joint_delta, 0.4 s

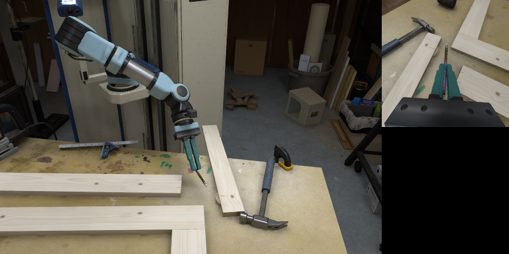R joints 47 57 66 120 56 -55 106, 774 -160 78, 68 -16 -72, -23 -97 0, 7. Torso joints 720. Camera 1403 -609 672, -71 49 -50, 57 82 0

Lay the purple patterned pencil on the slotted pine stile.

R312545474382582341599493
